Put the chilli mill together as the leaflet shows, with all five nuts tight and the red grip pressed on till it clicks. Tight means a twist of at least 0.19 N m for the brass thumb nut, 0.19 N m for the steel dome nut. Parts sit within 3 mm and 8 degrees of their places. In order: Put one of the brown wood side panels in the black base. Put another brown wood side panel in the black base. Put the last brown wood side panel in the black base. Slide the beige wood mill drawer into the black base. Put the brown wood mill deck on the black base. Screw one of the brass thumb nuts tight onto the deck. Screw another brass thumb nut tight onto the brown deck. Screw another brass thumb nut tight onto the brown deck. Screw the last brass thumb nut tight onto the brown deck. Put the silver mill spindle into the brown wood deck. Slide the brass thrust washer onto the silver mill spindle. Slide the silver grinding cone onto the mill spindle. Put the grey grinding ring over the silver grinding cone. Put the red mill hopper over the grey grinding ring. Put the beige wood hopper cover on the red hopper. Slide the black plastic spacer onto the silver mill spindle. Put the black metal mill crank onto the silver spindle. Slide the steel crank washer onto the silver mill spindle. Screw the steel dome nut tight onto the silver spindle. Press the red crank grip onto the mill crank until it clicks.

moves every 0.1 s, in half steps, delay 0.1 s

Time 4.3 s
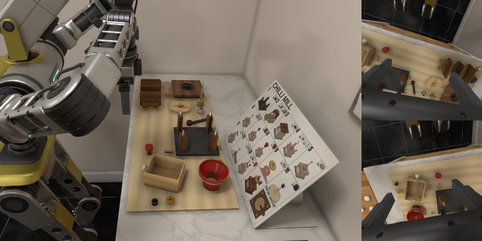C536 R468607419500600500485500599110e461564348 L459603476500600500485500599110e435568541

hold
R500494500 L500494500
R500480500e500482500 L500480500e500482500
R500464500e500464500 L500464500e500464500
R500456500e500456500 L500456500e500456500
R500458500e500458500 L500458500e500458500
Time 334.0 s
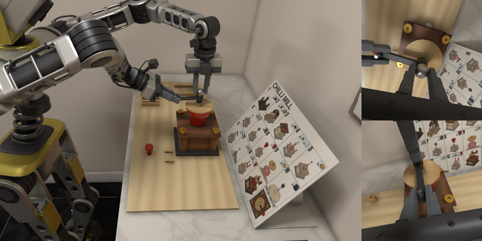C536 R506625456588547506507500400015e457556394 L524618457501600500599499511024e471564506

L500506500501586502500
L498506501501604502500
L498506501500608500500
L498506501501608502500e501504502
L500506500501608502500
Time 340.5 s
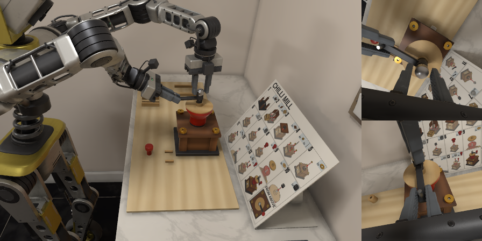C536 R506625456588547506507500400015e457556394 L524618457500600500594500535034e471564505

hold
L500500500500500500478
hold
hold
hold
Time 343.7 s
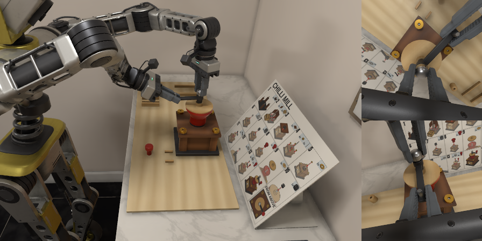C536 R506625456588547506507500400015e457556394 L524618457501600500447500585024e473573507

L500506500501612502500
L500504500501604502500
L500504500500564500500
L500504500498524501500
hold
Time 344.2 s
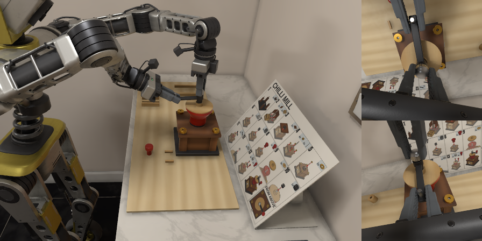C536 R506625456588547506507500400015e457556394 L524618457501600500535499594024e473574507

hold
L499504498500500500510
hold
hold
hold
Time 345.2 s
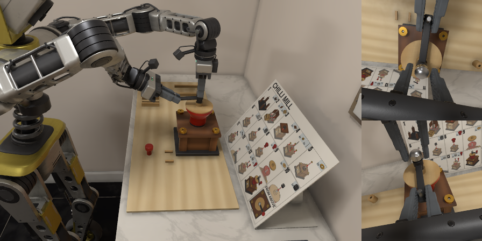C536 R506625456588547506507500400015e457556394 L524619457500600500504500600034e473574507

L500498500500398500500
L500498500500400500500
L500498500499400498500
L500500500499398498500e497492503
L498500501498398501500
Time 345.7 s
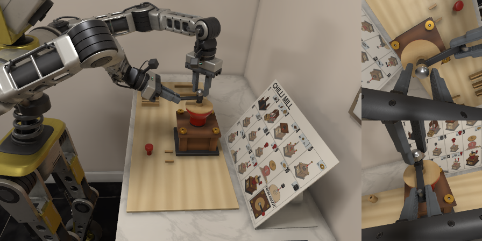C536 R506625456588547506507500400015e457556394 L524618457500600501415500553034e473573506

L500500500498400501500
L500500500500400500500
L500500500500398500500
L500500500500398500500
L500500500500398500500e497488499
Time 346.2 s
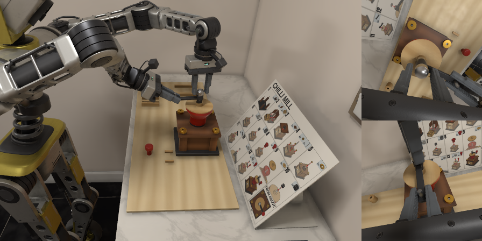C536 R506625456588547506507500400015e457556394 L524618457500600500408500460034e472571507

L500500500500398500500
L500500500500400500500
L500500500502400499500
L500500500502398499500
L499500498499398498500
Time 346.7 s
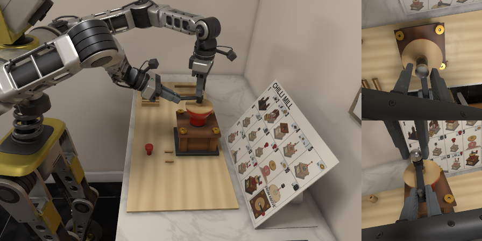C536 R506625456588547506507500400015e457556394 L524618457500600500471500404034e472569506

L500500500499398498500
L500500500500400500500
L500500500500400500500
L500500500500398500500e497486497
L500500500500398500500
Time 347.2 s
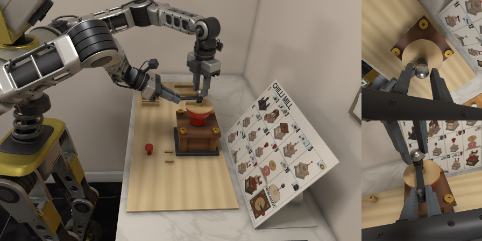C536 R506625456588547506507500400015e457556394 L524618457500600500570500428034e472567506

L500498500500398500500
L500500500500406500500
L500500500499442498500
L500500500
L501500502500498500500
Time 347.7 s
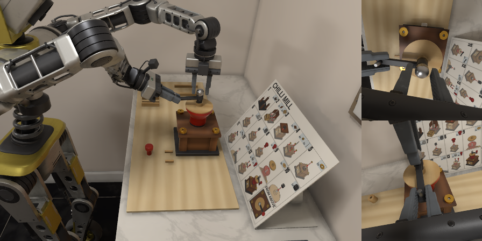C536 R506625456588547506507500400015e457556394 L524618457501600500600499494034e471565506

hold
L500500500501500502478
hold
hold
hold
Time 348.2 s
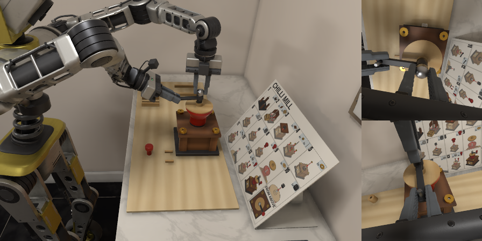C536 R506625456588547506507500400015e457556394 L524618457500600501600500494024e471565505

L500502500
L500504500
L500508500498508501500
L500508500498546501500
L500508500500588500500
L500508500500608500500
L500508500501610502500
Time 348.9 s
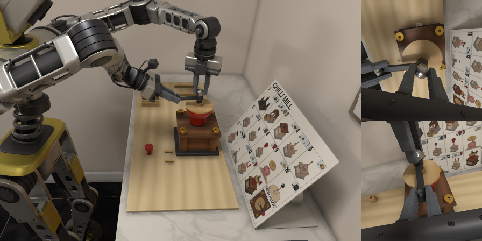C536 R506625456588547506507500400015e457556394 L524618457500600500596500471024e471566506

L500508500501610502500
L500508500500612500500
L500508500500612500500
L500508500500612500500
L500508500501612502500
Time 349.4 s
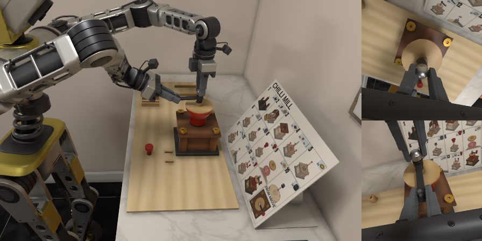C536 R506625456588547506507500400015e457556394 L524618457501600500514500401024e472569506

L500508500501612502500e500504500
L500508500500612500500
L500508500500612500500
L500508500501610502500
L500506500501610502500
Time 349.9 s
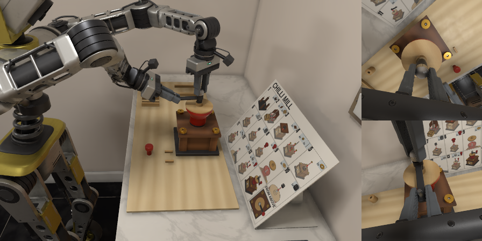C536 R506625456588547506507500400015e457556394 L524618457501600500428501431024e472570507

L499506498501612502500
L498506501501612502500
L498506501501612502500
L500506500501612502500
L500506500501612502500
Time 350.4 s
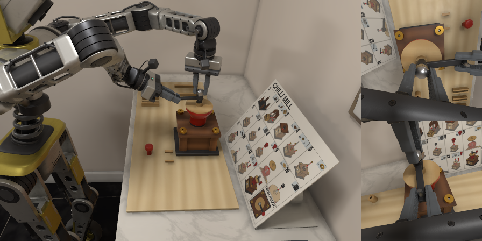C536 R506625456588547506507500400015e457556394 L524618457501600500404501527024e473572507

L500506500499610503500
L500506500501610502500
L500506500501612502500
L500506500501612502500
L500506500500604500500
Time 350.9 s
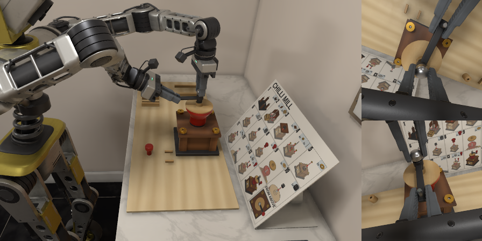C536 R506625456588547506507500400015e457556394 L524619457500600500485500599024e473574507

L500506500500566500500
hold
hold
hold
hold
L500506500500500500510
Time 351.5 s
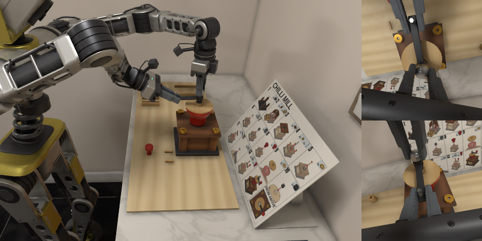C536 R506625456588547506507500400015e457556394 L524619457501600500534500594024e473575507

hold
hold
hold
L500498500500476500500e499492498
L500498500500434500500
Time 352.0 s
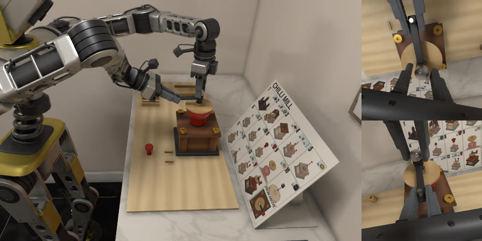C536 R506625456588547506507500400015e457556394 L524619457500600500532500595034e473575507

L500498500500406500500
L500498500498396501500
L500498500498394501500
L500498500500394500500
L500498500500394500500
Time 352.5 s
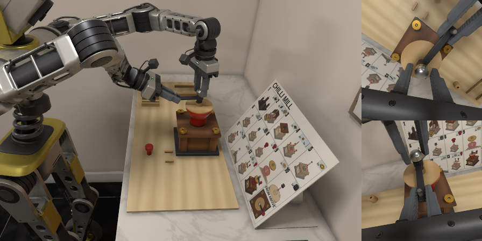C536 R506625456588547506507500400015e457556394 L524619457500600500445500584034e473573507

L500500500500394500500e497486499
L500500500500394500500
L500500500499394498500
L500500500500394500500
L500500500500394500500
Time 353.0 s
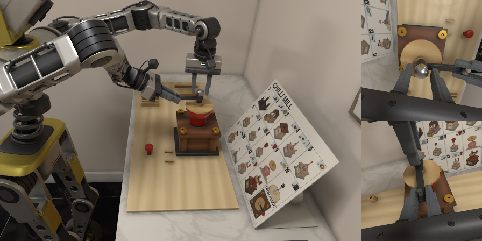C536 R506625456588547506507500400015e457556394 L524619457500600500400500508034e472571507

L500500500500394500500
L500500500500394500500
L500500500500394500500
L500500500500394500500
L500500500500394500500
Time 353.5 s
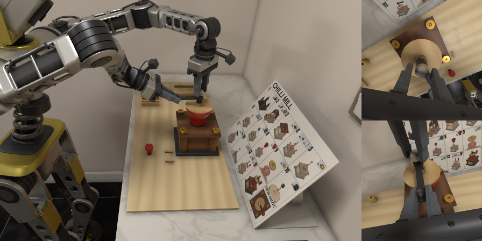C536 R506625456588547506507500400015e457556394 L524619457500600500448500414034e472570506

L500500500500396500500
L500500500500396500500
L500500500500394500500
L499500498500394500500e497486497
L499500498500394500500
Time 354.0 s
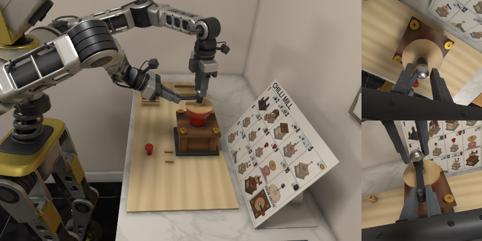C536 R506625456588547506507500400015e457556394 L524619457500600500544500410034e472568506

L500500500500394500500
L500500500500394500500
L500500500500418500500
L500500500500462500500
L500500500500490500500
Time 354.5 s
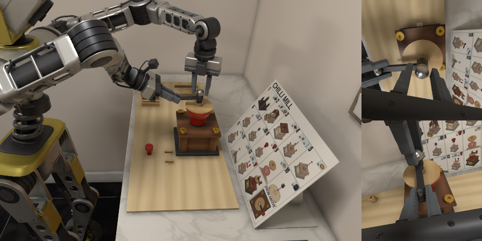C536 R506625456588547506507500400015e457556394 L524619457500600500597500476034e471566506

hold
hold
L500500500500502500478
hold
hold
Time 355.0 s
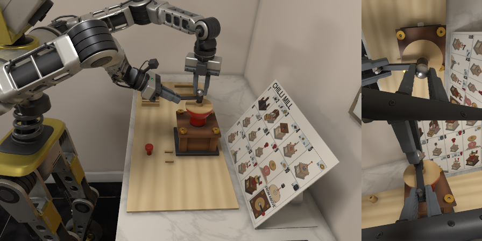C536 R506625456588547506507500400015e457556394 L524619457500600500597500477024e471566506

hold
hold
L500504500
L500506500500522500500
L500506500500564500500
L500506500500594500500
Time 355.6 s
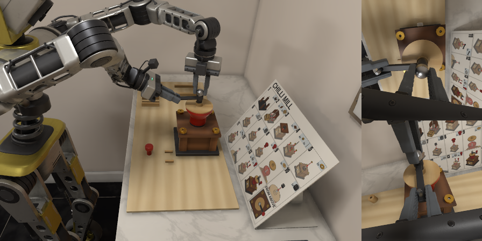C536 R506625456588547506507500400015e457556394 L524619457500600500596500471024e471566506

L500506500501604502500
L500506500501604502500
L500506500500604500500
L500506500500604500500
L500506500500604500500
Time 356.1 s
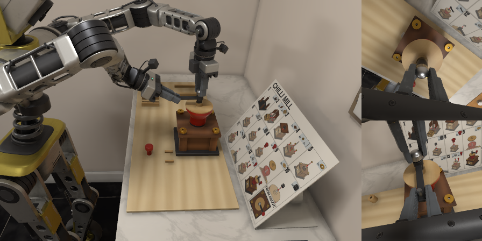C536 R506625456588547506507500400015e457556394 L524619457500600500533500406024e472568506

L500506500500604500500
L500506500501604502500e500502500
L500506500501604502500
L500506500501604502500
L500506500499606503500
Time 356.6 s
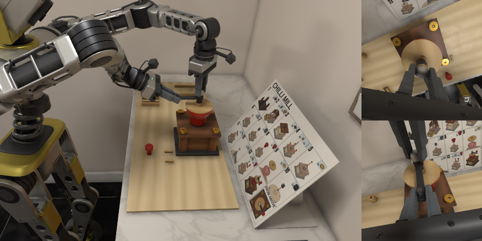C536 R506625456588547506507500400015e457556394 L524619457501600501441501419024e472570506

L500506500499606503500
L500506500498604501500
L500506500500604500500
L500506500501604502500
L500504500501604502500
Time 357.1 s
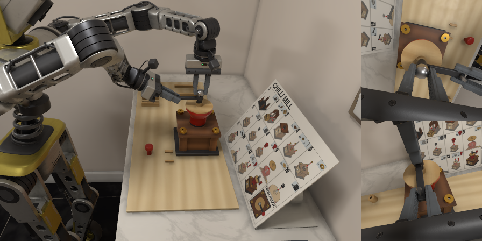C536 R506625456588547506508500400015e457556394 L524619457501600500400501505024e472572507

L498504501501604502500
L499504503501604502500
L499504503501606502500
R502500499500500500497 L499504503501606502500
L498504501501604502500
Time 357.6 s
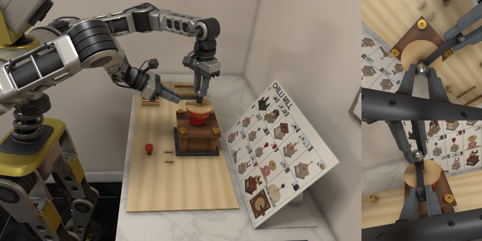C536 R506625456588547507508500400016e457556394 L524619457501600500440500580024e473574507

R502500499500500500493 L498504501501604502500e500500500
R502500499500500500493 L498504501500582500500
L500504500500542500500
hold
hold
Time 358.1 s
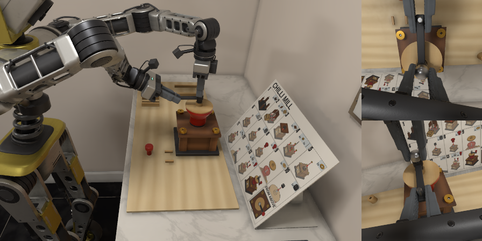C536 R506625455588547506507500400014e457556394 L524619457500600500521500598024e473574507

L502502499500514500500
L502502499500526500500
L500502500500518500500
L500502500500506500500
hold
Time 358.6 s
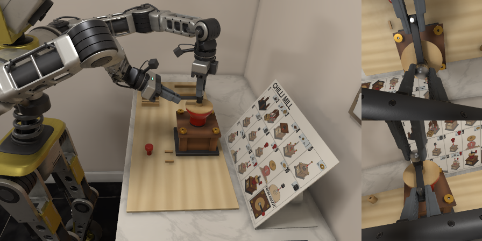C536 R506625455588547506507500400014e457556394 L524619457500600500533500594024e473574507

hold
L500502500500502500524
hold
L500502500500500500500
hold
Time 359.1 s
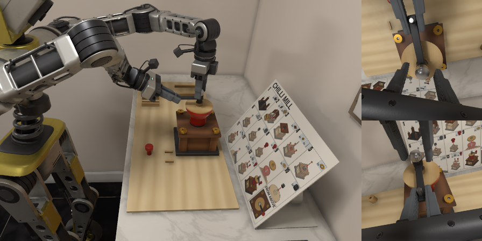C536 R506625456588547506507499400014e457556394 L524620457500600500534500594047e473574507

hold
hold
R500500500500498500528
hold
hold
R500500500
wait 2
R491496500
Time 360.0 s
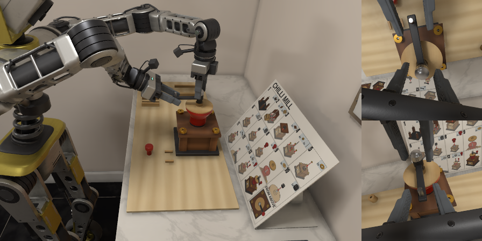C536 R506625456588547507508499400042e457556394 L524620457500600500534500594047e473574507

R479488498
R463480495
R451474490501500502500
R453470475501500511500
R466474454498502521500
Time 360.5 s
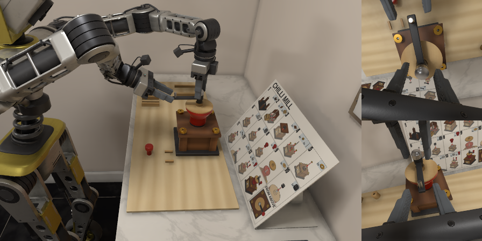C536 R500622455588547507508500400042e456552393 L524620457500600500534500594047e473574507

R491484429497502532500e488470408
R514490407495500542500e485478381
R526494393496500548500e483494369
R531496386496500553500
R533498386497500554500
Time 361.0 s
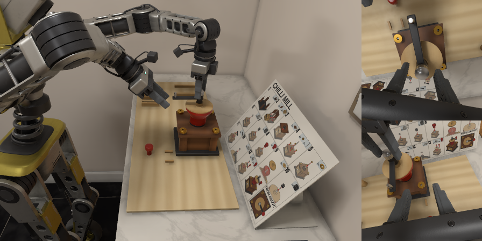C536 R497616434568573505508499400042e452546366 L524619457500600500534500594047e473574507

R533496386496500553500
R532496384494500554500
R529494387494498554500
R525494398496498548500
R522494415496500539500
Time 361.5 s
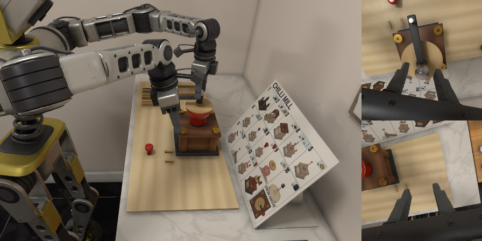C536 R505615405528596502507500400042e449555345 L524619457500600500534500594047e473574507

R516496440497500528500
R509496463497500517500
R503498483497500508500
hold
hold
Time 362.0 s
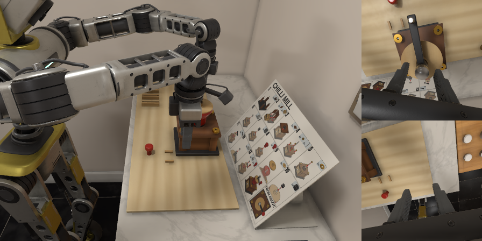C536 R510614387500600500508500400042e451559345 L524620457500600500534500594047e473574507

L500488500
L497476499500498500500
L491466495500488500500
L483464492500476500500
L469468486500460500500
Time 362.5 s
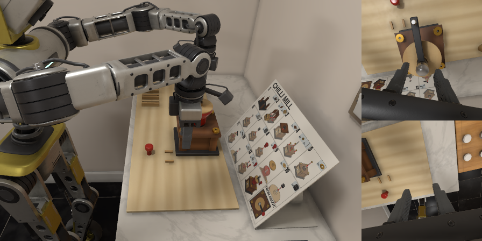C536 R510614387500600500508500400042e451559345 L523615456500600500530500595047e473572506

L458480482500444500500
L450492477500430500500
L446502474500424500500
L444510473498422501500e494490511
L444516475498422501500
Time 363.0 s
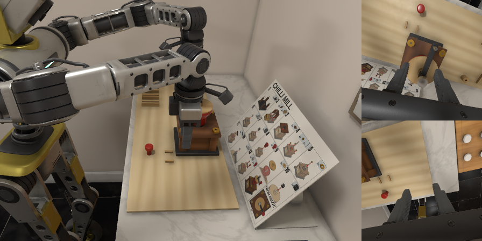C536 R510614387500600500508500400042e451559345 L511611451500600501476500597047e471569509

L444534475500422500500
L444554475500422500500
L446578474498424501500
L446598474498424501500
L447610476498426501500
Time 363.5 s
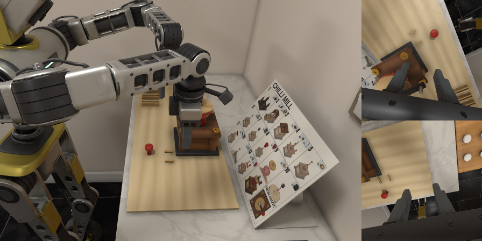C536 R510614387500600500508500400042e451559345 L496623444501600500417500556047e471571511

L450610477500430500500e510536489
L456600481500440500500e510532480
L466584483498452501500
L480558490498468501500
L489534494500484500500
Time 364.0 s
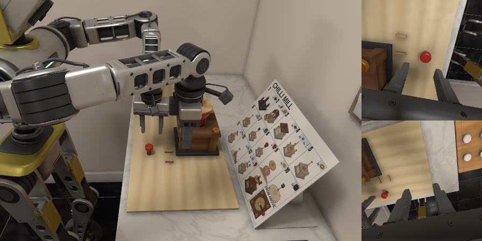C536 R510614387500600500508500400042e451559345 L483651438500600500400500499047e474581508

L495516498500494500500
hold
hold
hold
hold
L501506502
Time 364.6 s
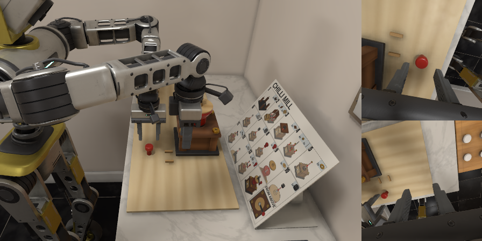C536 R510614387500600500508500400042e451559345 L482655437500600500400500492047e474583507

L501516502
L501530502
L500540500
L500540500
L498536501
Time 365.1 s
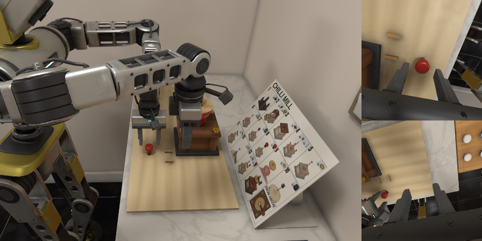C536 R510614387500600500508500400042e451559345 L482663438500600500400500492047e474586506

L500524500
L500512500
L500504500
hold
hold
L500500500500500500460
